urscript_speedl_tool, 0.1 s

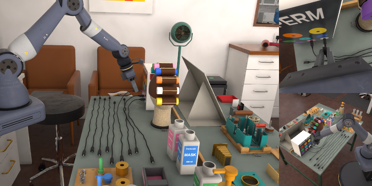R -5 434 1335, 38 92 9, 23 0 -97, 12. Base. Camera 545, 1 32 95, 100 -4 0

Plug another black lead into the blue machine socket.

speedl(in_tool([0.038, -0.006, 0.014, -0.14, 0.00, 0.32]), a=5)
rq_move(255)
set_base([0.000, 0.000, 0.00])
